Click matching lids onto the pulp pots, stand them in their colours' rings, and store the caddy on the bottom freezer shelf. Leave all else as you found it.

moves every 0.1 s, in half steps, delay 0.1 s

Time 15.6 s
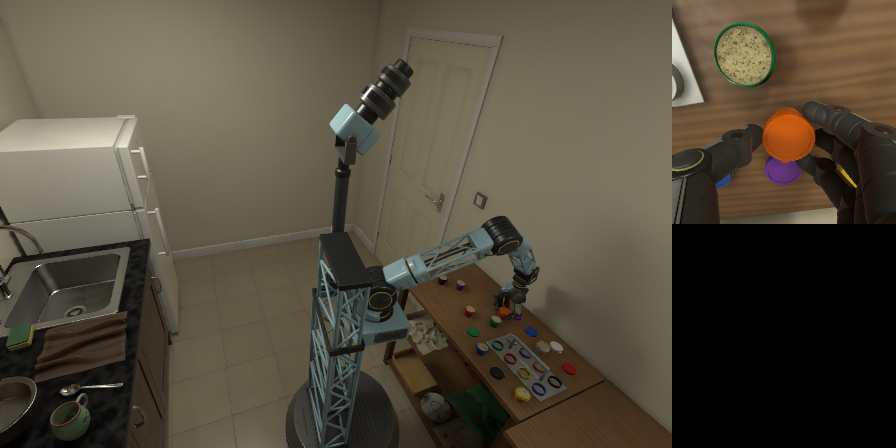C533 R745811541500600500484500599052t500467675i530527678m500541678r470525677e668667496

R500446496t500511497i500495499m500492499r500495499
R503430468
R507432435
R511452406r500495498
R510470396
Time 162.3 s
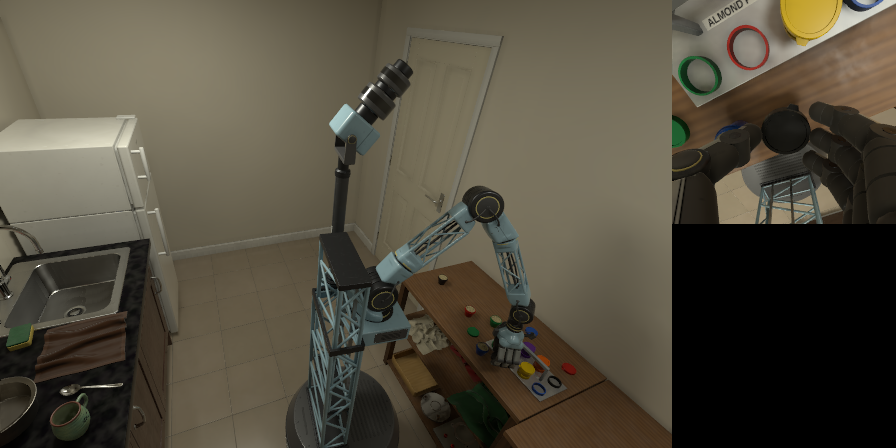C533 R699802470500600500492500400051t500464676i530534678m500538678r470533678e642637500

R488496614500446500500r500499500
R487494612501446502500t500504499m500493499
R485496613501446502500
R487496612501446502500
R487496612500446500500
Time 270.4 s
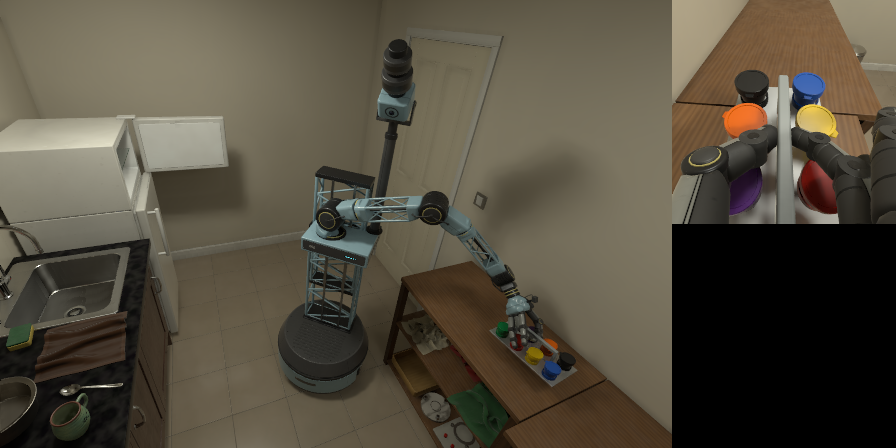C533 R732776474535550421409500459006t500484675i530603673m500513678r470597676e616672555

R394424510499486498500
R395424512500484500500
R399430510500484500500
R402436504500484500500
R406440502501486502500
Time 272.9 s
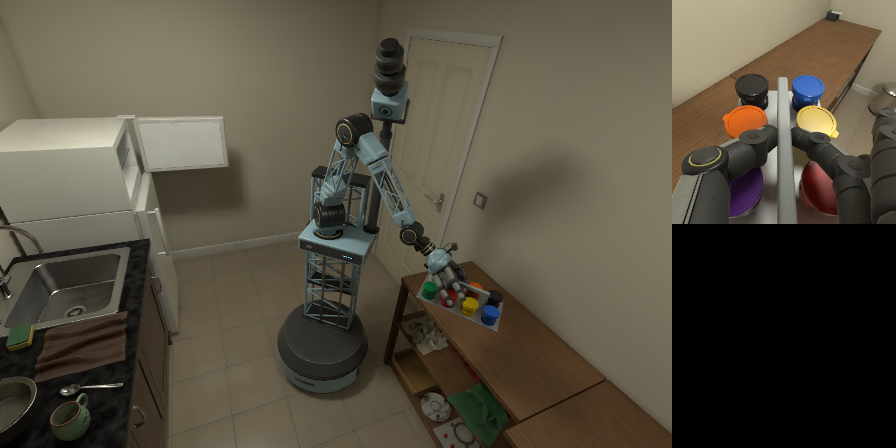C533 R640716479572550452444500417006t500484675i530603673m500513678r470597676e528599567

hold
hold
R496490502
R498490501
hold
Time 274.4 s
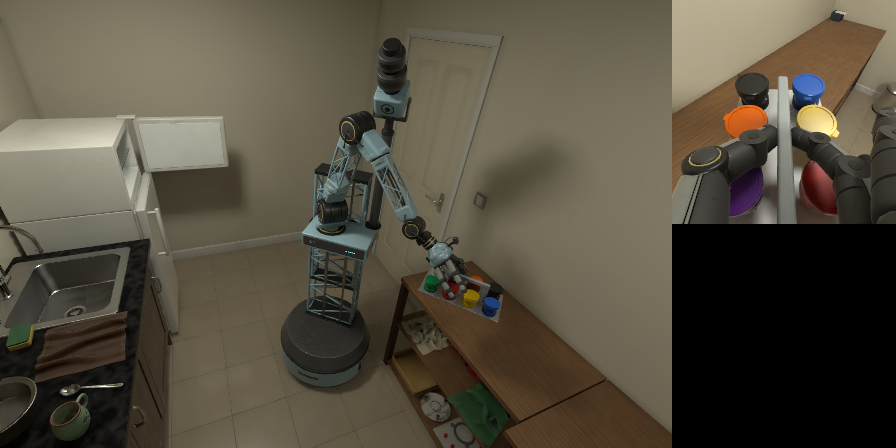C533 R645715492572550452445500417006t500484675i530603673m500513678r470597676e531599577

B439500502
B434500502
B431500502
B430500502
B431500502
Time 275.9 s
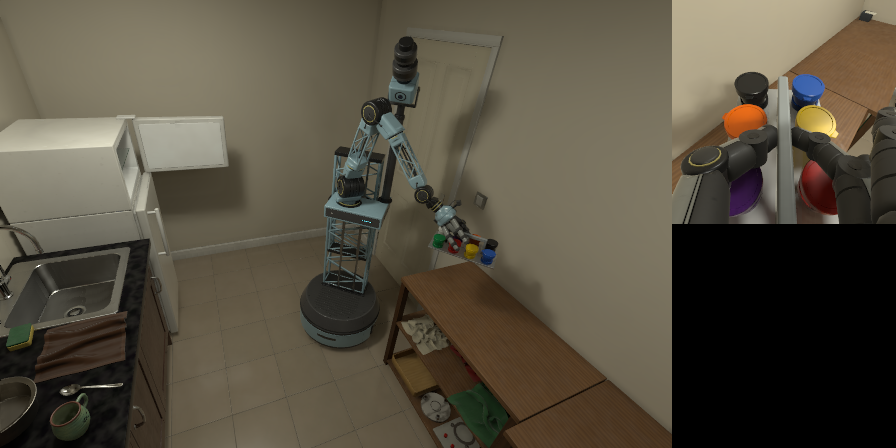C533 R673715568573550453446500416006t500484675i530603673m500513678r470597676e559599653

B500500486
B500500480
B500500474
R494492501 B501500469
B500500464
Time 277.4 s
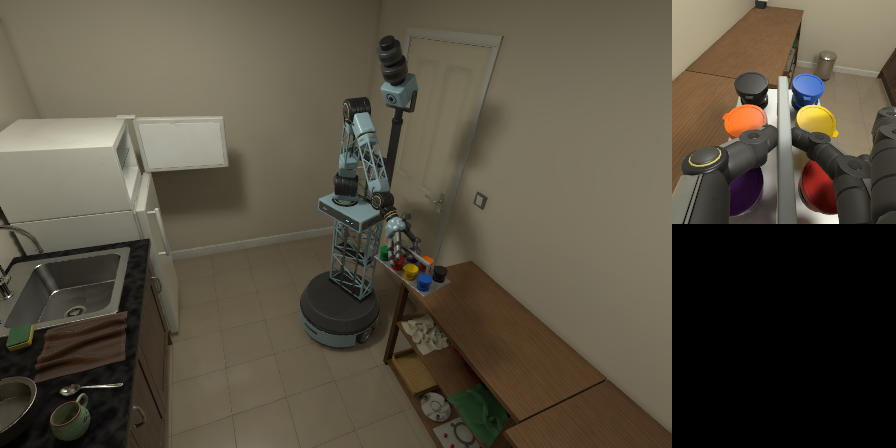C533 R595715524543550425413500451006t500484675i530603673m500513678r470597676e535599652

R497492504 B500500421
B500500419
B500500418
B500500417
B500500417
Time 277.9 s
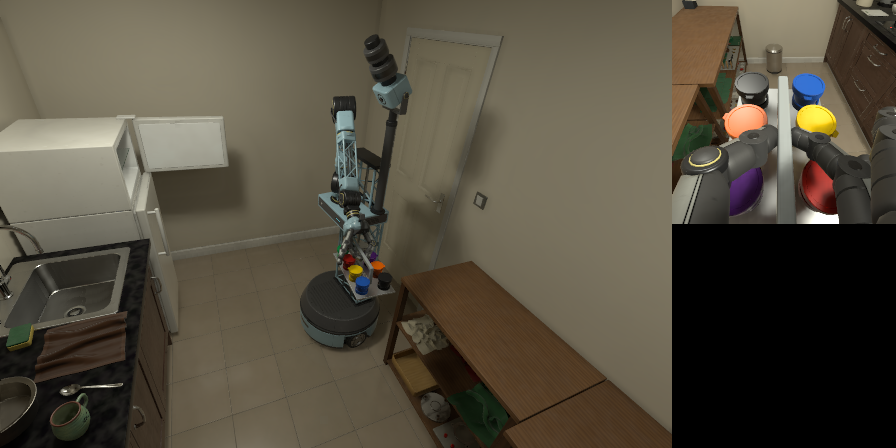C533 R540715517519550416402500478006t500484675i530603673m500513678r470597676e521599657

B500500417
B500500417
R500492504500502500500 B500500417
B500500419
B500500420
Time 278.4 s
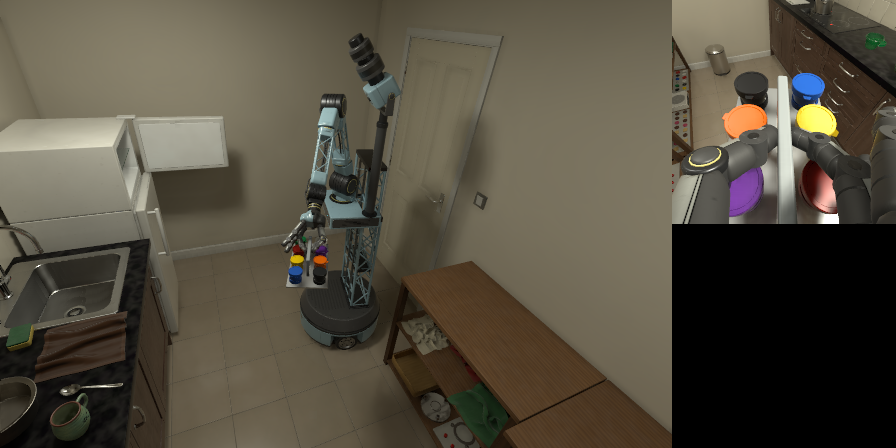C533 R484715527492550414400500509006t500484675i530603673m500513678r470597676e508599667

B500500422
B500500425
R504492505 B500500428
B500500431
B500500434
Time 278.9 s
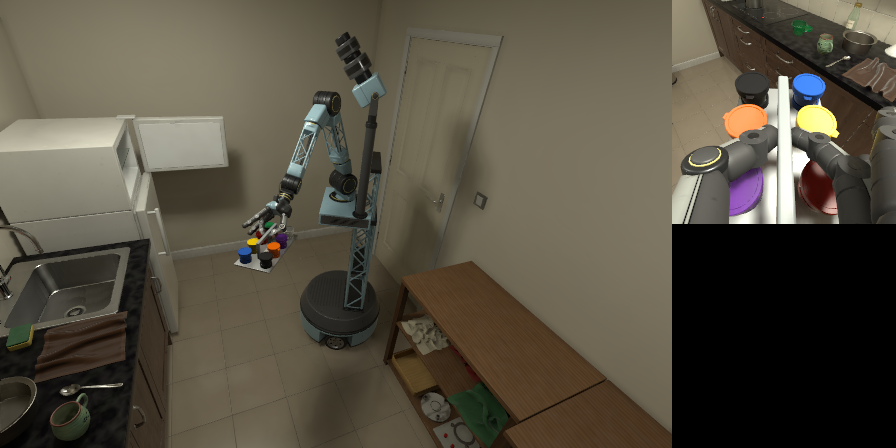C533 R438715551469550419407500536006t500484675i530603673m500513678r470597676e499599679

B500500438
B500500442
B500500447
B500500452
R504492500 B500500457
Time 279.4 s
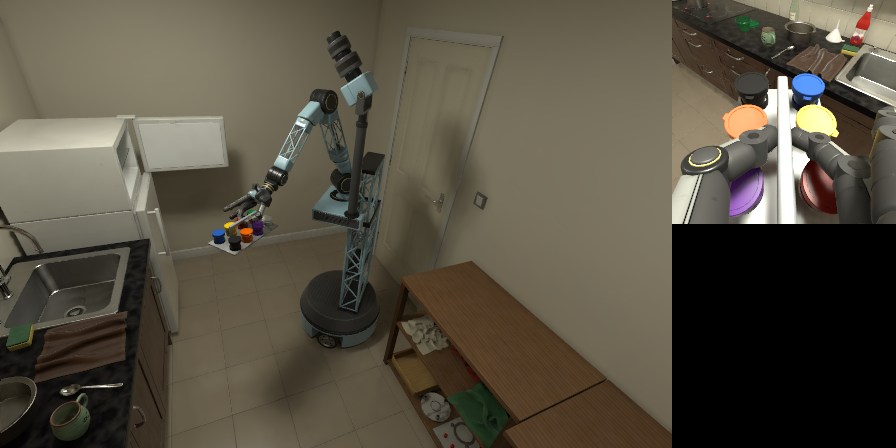C533 R410715575454550427416500554006t500484675i530603673m500513678r470597676e495599690

B500500462
B500500467
B500500473
B500500478
B500500484
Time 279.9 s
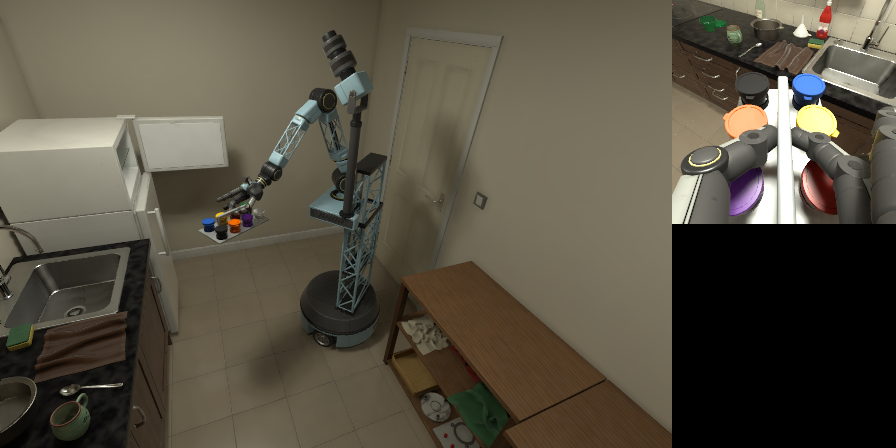C533 R394715595444550434424500565006t500484675i530603673m500513678r470597676e494599696

R504492500498498501500 B500500490
hold
hold
hold
B502500498
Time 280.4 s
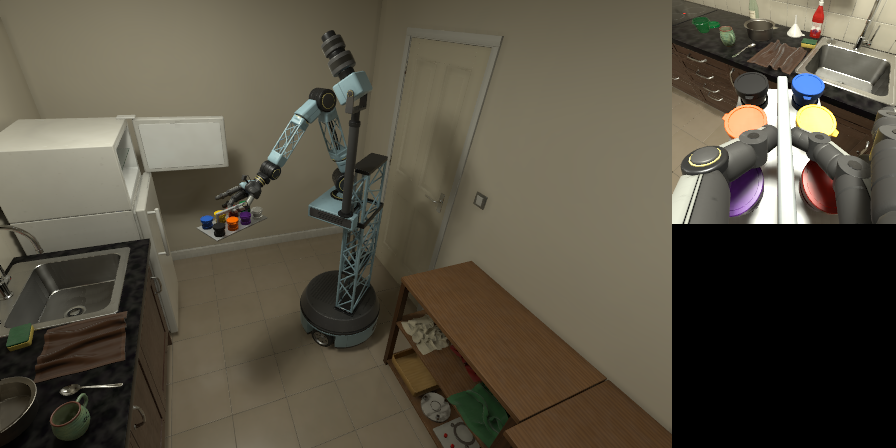C533 R391715599443550435425500566006t500484675i530603673m500513678r470597676e493600698

B509500494
B519500488
B530500482
B539499475
R499492507 B548499469
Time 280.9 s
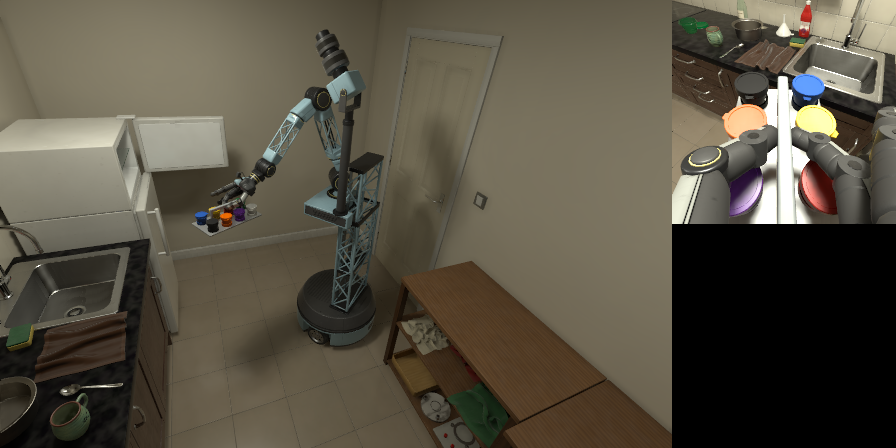C533 R379715609440550438428500569006t500484675i530603673m500513678r470597676e487599703

B555498466
B561498462
B565498459
B569497458
B571497456
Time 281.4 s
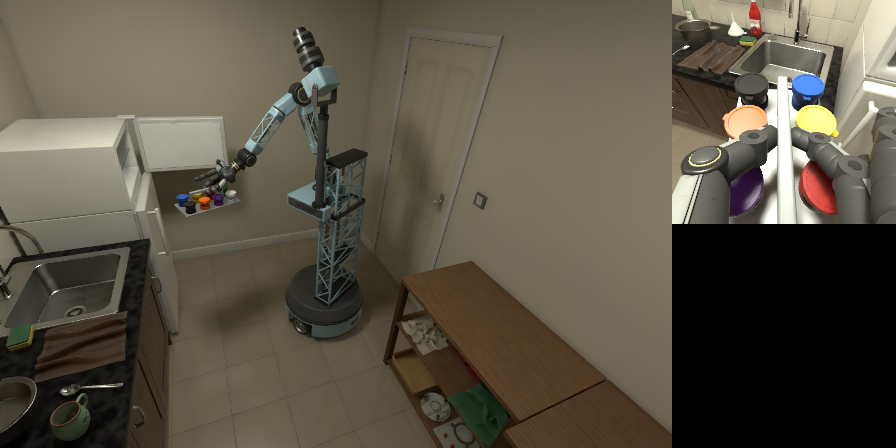C533 R345715645433550445437500578006t500484675i530603673m500513678r470597676e462599726

B571497457
B569497458
R507492501 B565497460
B561498463
B555498467
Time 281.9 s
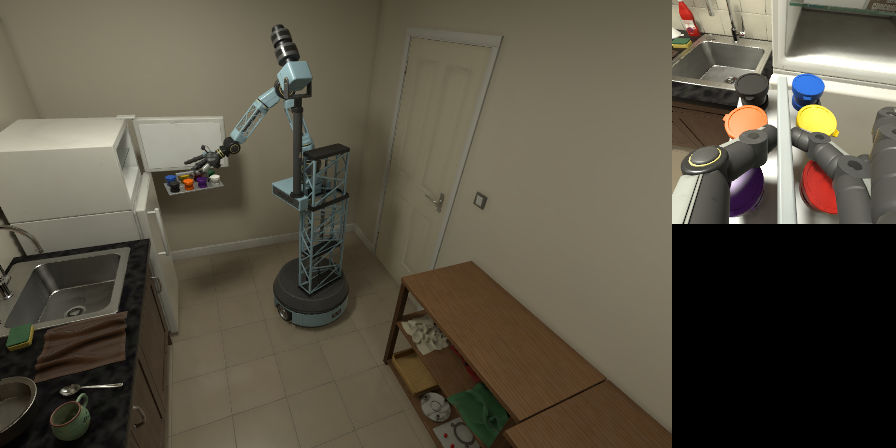C533 R307715697425550457450500587006t500484675i530603673m500513678r470597676e436600759

B548498471
B539499476
R505490497 B529499483
R507492492 B519499488
B509500494
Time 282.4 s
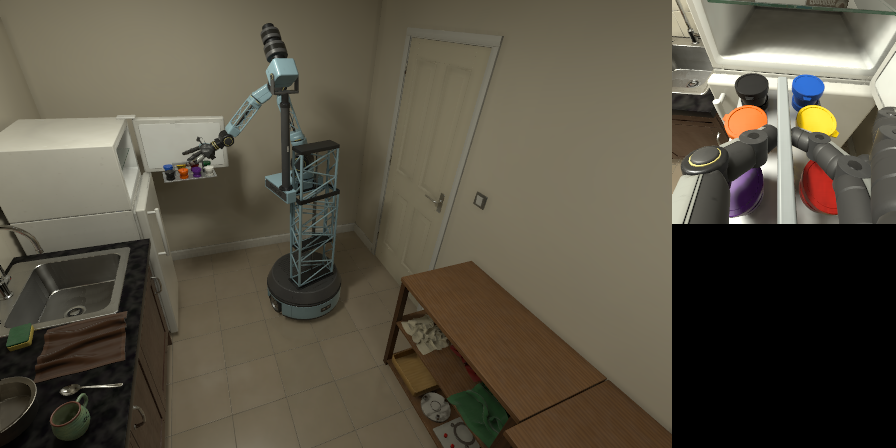C533 R287715735421550465459500591006t500484675i530603673m500513678r470597676e422600782

hold
hold
hold
R502492504
hold
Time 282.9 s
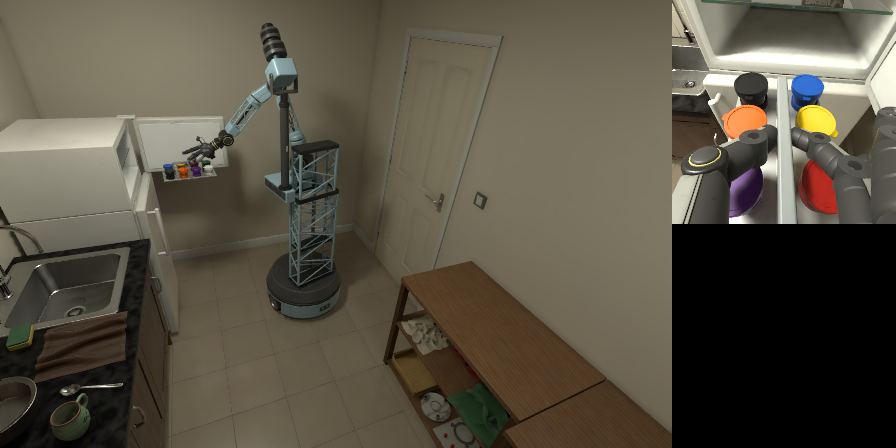C533 R287715736421550465460500592006t500484675i530603673m500513678r470597676e421599784

hold
hold
hold
R481496492500502500500
R453498480500506500500
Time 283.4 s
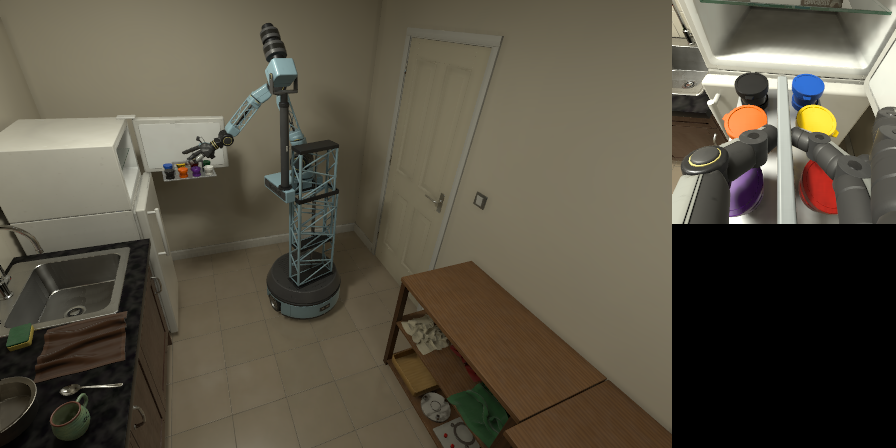C533 R286715736421550465460500592006t500484675i530603673m500513678r470597676e421600784

R431502471500508500500
R423502468501510502500
R423502468499510503500
R423500468498510501500
R425500471500508500500
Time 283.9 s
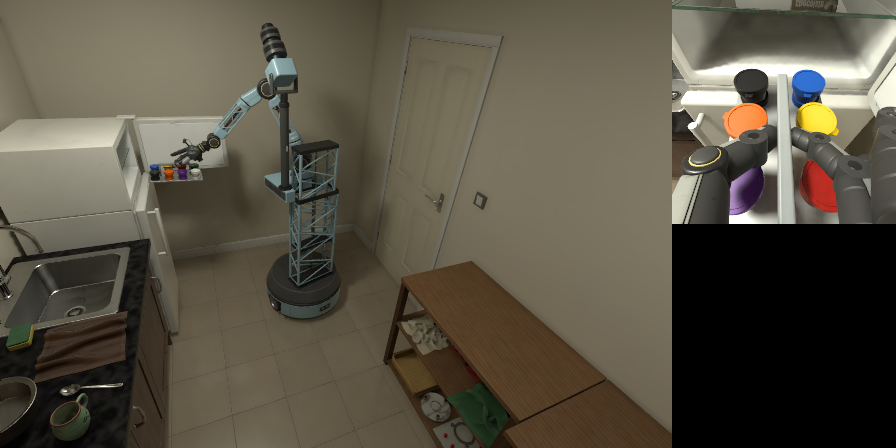C533 R267718728418550471467500594006t500484675i530603673m500513678r470597676e407605777

R429496472501506502500
R432492472
R433490474
R432490477e456532472
R433490476
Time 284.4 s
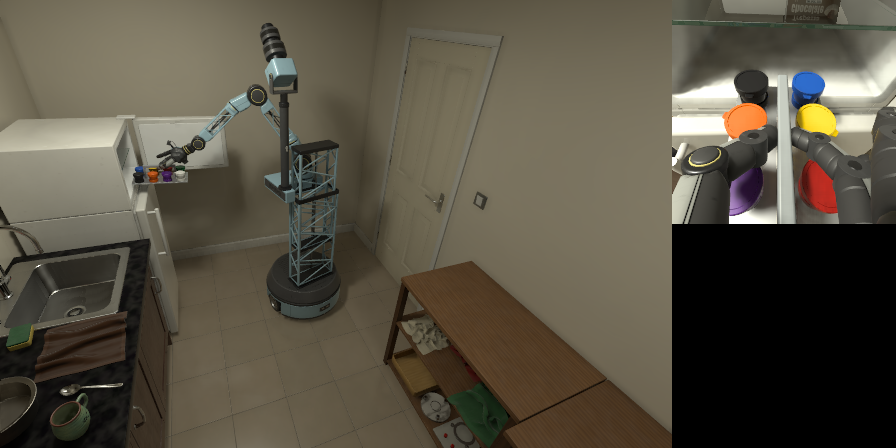C533 R247719721418551474470500595006t500484675i530603673m500513678r470597676e393614769

R434490473
R433490474
R433490476
R438492476
R449494480
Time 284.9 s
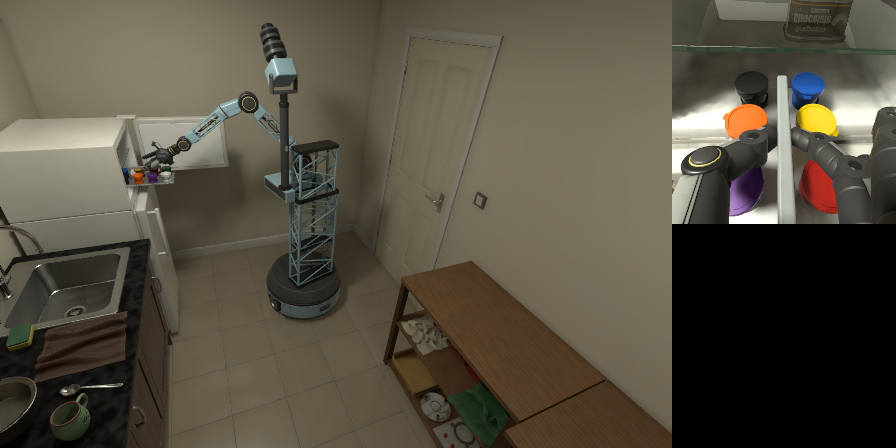C533 R228720713418551474470500595006t500484675i530603673m500513678r470597676e381624762

R457496483
R460496486
R460498486
R464498488
R468496489
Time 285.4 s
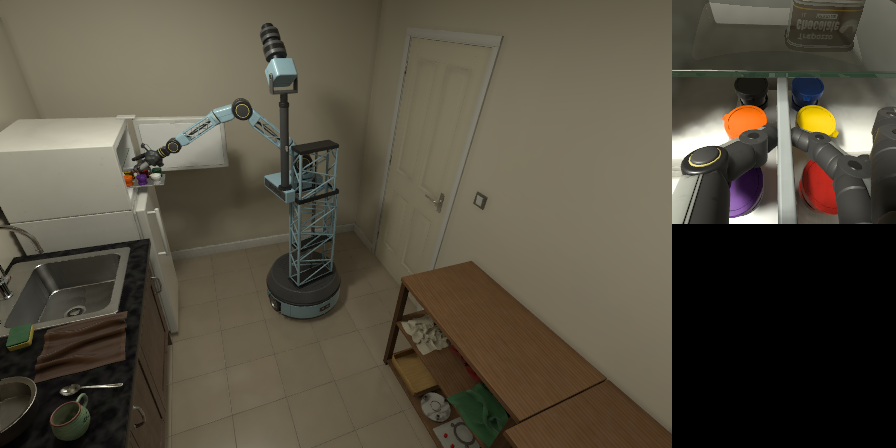C533 R215722708418550474470500595006t500484675i530603673m500513678r470597676e372633758

R473492489
R474492488
R479494492
R488498497
hold
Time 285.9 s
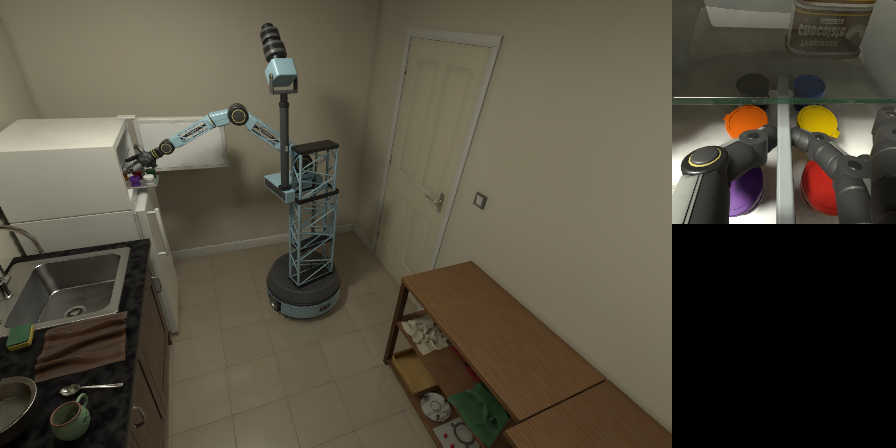C533 R207723705417550474470500595006t500484675i530603673m500513678r470597676e366641754

R503496501
hold
R503496501
R500502500t500528486i500504498m500459475r500499500
Rt500510496i500501499m500485494
R501500502t500499500i500501500m500499500r500501500
Ri500499501m500500499r500501500
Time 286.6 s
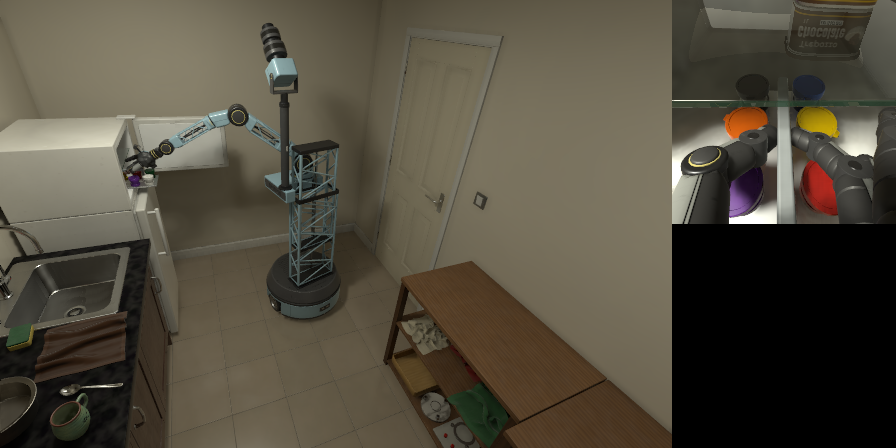C533 R206723705417550474470500595007t500484675i530605672m500514678r470596676e365642754

Rt500499500i500496503m500500499
Rm500500499
Rt500498500i500502499m500503500r500503498
Rt500493500i500510494m500507500r500511494
Rt500487500i500512492m500511500r500516490
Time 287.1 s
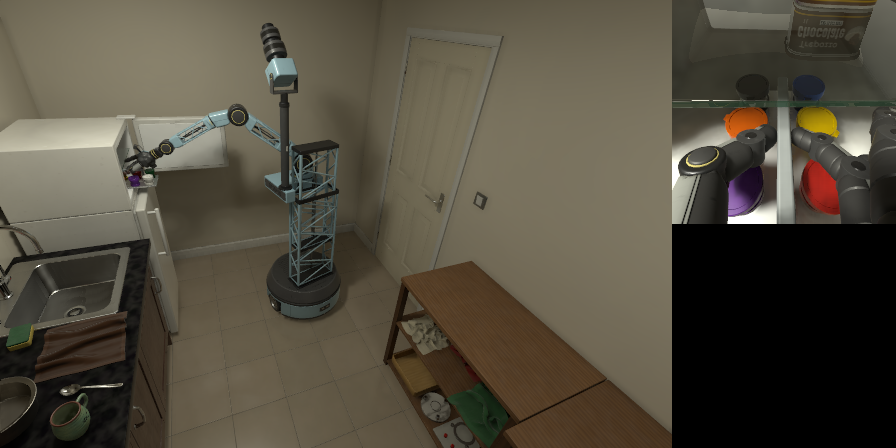C533 R206723705417550474470500595012t500481676i530600675m500516678r470597676e365642754

R502500499t500486500i500515489m500512500r500519487
R505498502t500487500i500509493m500511500r500514490
R527496510t500489500i500510492m500511500r500511491
R551494520t500489500i500508493m500511500r500507494
R573490528t500488500i500507494m500512500
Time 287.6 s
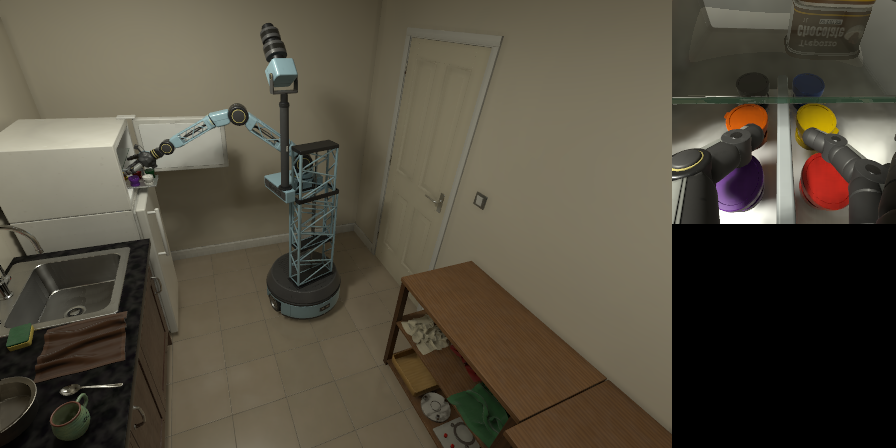C533 R208723706417550474470500595045t500464676i530618663m500532678r470620661e366640755

R583490531501498497500t500490500m500510500r500503498
R590494535502496490500t500494500
R593496538505494487500
R595496537506492484500
R591502534505492482500
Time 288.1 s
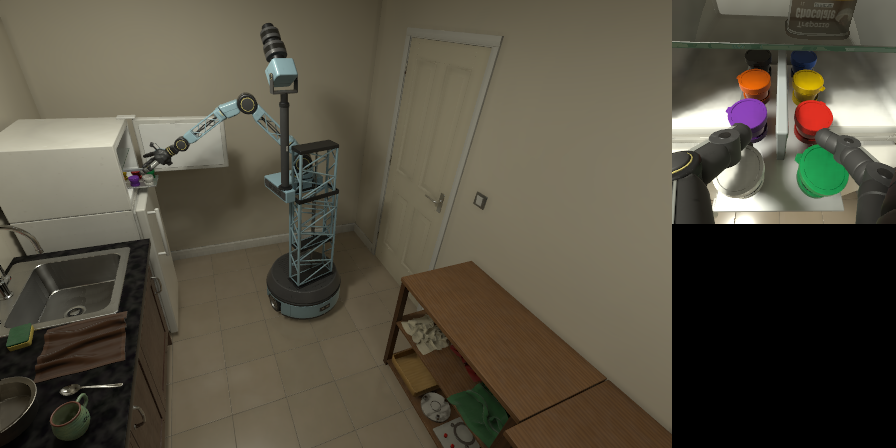C533 R230721715420553473468500595069t500453676i530624657m500545678r470625657e380624765

R579524531506494480500
R565546525508496479500
R542556513508498479500
R525550510507500481500
R512530506
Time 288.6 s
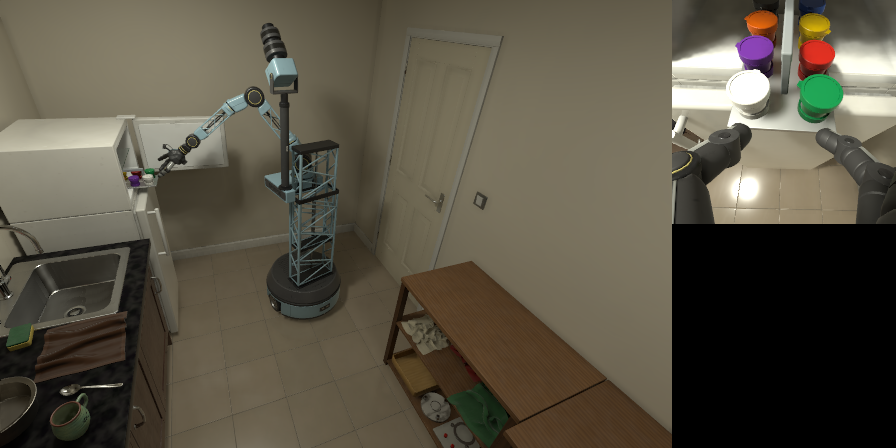C533 R248727721429566473464500593069t500453676i530624657m500545678r470625657e387617772

hold
hold
hold
R484506494499500503500
R469512490498500505500
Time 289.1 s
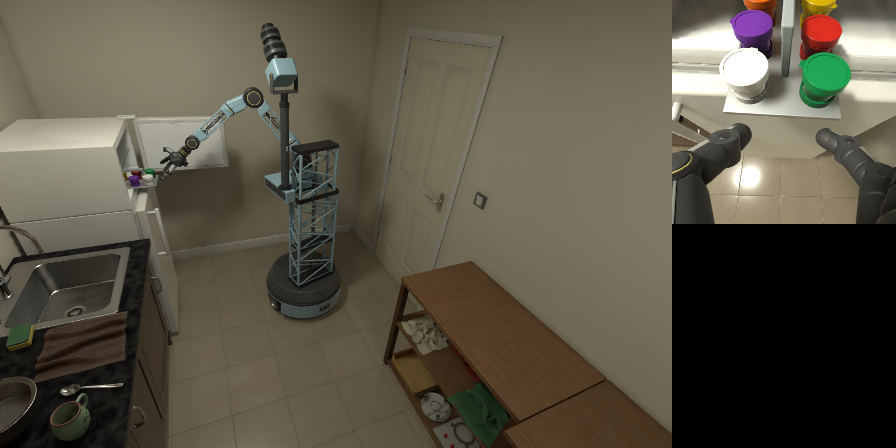C533 R250733722434570475464500593069t500453676i530624657m500545678r470625657e386618770

R464512488
R468508489499500503500
R470500488
R470500488
R465500488
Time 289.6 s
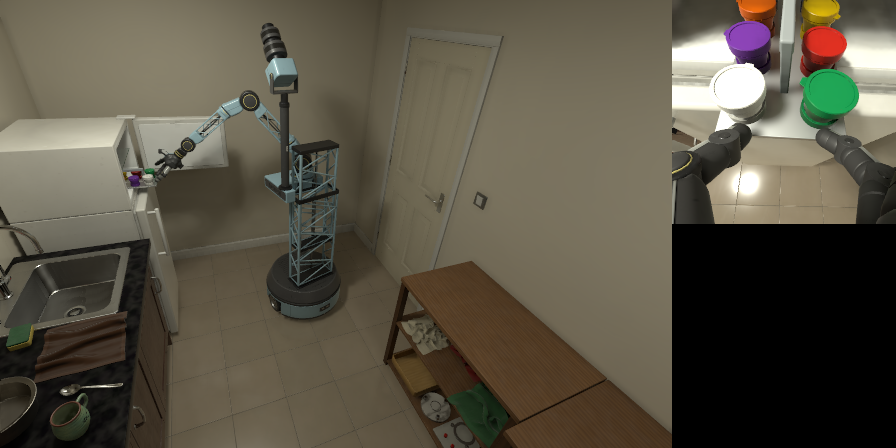C533 R242735719432568474464500593069t500453676i530624657m500545678r470625657e380623768

R456502481498498501500
R442508476498498501500e460538499
R438508476e458542495
R434508473499500503500e456546492
R434508473e457546489
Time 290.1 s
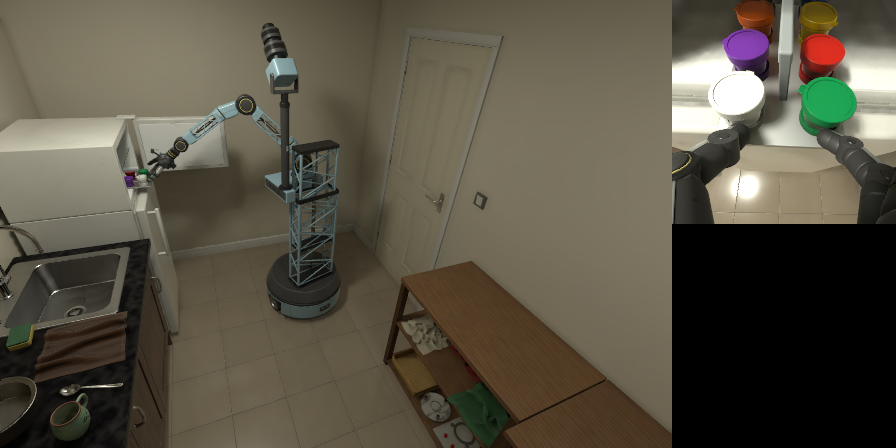C533 R232734716432568474464499593071t500452676i530624657m500546677r470625657e374629765

R435508475m500499502e459548488
R435508475497498504500e458550487
R433508474
R434508473m500499502
R435508475496500502500
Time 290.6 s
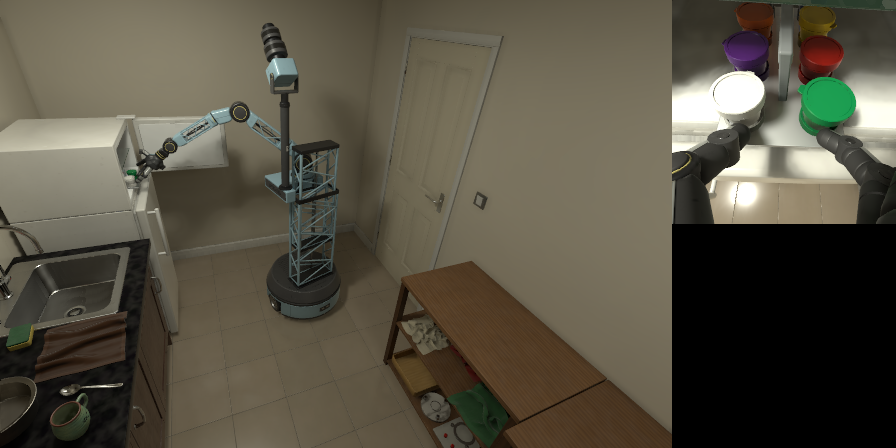C533 R217734710430567474464499593071t500452676i530624657m500546678r470625657e365640761

R438508476
R446508479t500501501
R457508483m500499501
R463508487t500502500
R465508488m500498500
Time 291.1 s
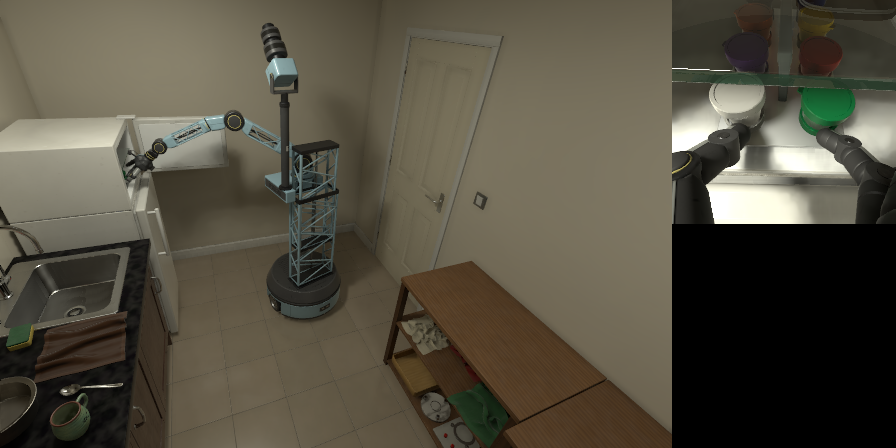C533 R204734705430566474464500593071t500452676i530624657m500546679r470625657e357652757

R476508491
R492508497
R516506506
R537502513
R559490523t500499500m500500499
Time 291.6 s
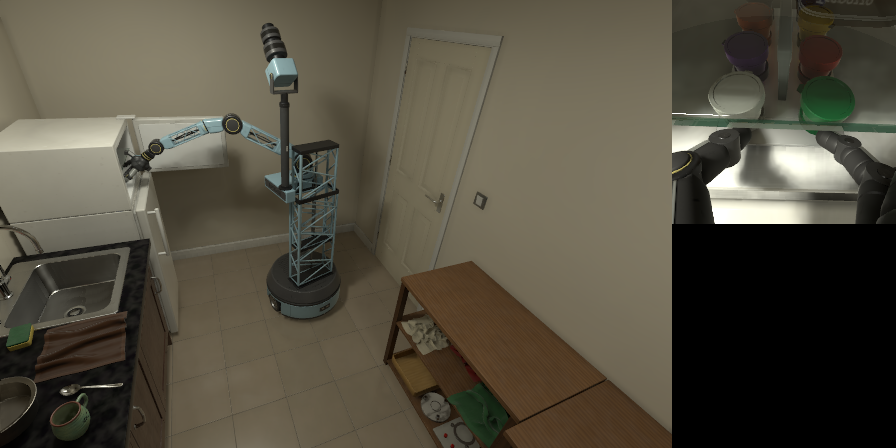C533 R201735704430566473464500593069t500453676i530624657m500545679r470625657e355655756

R574482529499500503500t500499500
R581482530497500508500m500501500
R583482530495500513500m500501500
R587476534492500519500
R592472536490498525500
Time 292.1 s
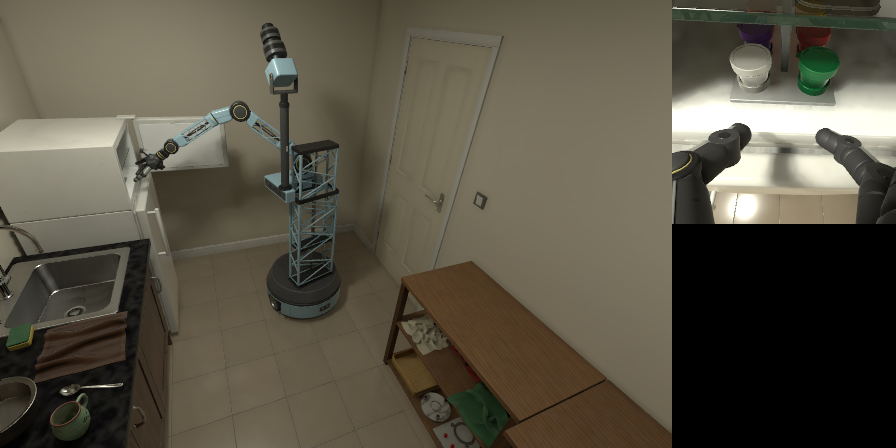C533 R219731711426561472464500593070t500452676i530624657m500545678r470625657e368636764

R595472537490498527500e560438556
R595472537490500527500
R586476528491500522500
R562482524492500517500
R536490516494498512500
